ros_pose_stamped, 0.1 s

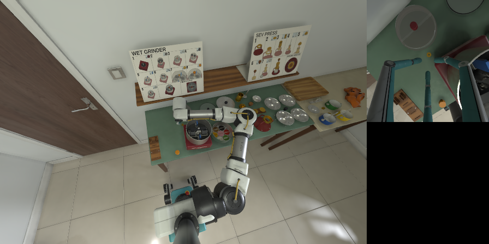R 623 -137 147, 21 -9 -97, -92 -35 -17, 40, tips 0 -26 200, 23 13 199, -23 13 200. Base. Camera 120 -23 1014, 48 -12 -87, -25 -97 0
pose: {position: {x: 0.6230, y: -0.1372, z: 0.1471}, orientation: {x: -0.815, y: 0.568, z: -0.113, w: 0.023}}
gripper: {position: 0.0401}
thumb: {thumb_x: 0.0000, thumb_y: -0.0262, thumb_z: 0.1997}
index: {index_x: 0.0228, index_y: 0.0130, index_z: 0.1995}
middle: {middle_x: -0.0233, middle_y: 0.0133, middle_z: 0.1999}
base: {forward: 0.0000, left: 0.0000, turn_left: 0.000}

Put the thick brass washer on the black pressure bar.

pose: {position: {x: 0.6382, y: -0.1395, z: 0.0836}, orientation: {x: -0.852, y: 0.510, z: -0.118, w: 0.015}}
gripper: {position: 0.0404}
index: {index_x: 0.0235, index_y: 0.0134, index_z: 0.1993}
middle: {middle_x: -0.0235, middle_y: 0.0133, middle_z: 0.1996}
base: {forward: 0.0000, left: -0.0001, turn_left: 0.000}
